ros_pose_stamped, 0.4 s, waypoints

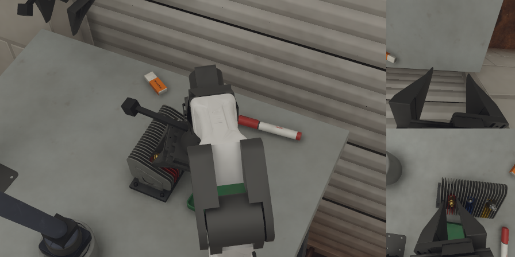R 214 -61 82, -4 43 -90, 93 34 12, 26. L 397 297 109, -1 1 -100, 7 100 1, 75. Camera -306 -514 1052, 50 35 -79, 50 -86 -7
right_pose: {position: {x: 0.2135, y: -0.0615, z: 0.0820}, orientation: {x: -0.548, y: -0.807, z: -0.170, w: 0.141}}
right_gripper: {position: 0.0263}
left_pose: {position: {x: 0.3969, y: 0.2970, z: 0.1092}, orientation: {x: -0.036, y: -0.999, z: -0.003, w: 0.006}}
left_gripper: {position: 0.0750}

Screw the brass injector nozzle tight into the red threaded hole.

right_pose: {position: {x: 0.2151, y: -0.0622, z: 0.0841}, orientation: {x: -0.204, y: -0.955, z: -0.205, w: 0.064}}
right_gripper: {position: 0.0261}
left_pose: {position: {x: 0.3970, y: 0.2967, z: 0.1092}, orientation: {x: -0.036, y: -0.999, z: -0.003, w: 0.006}}
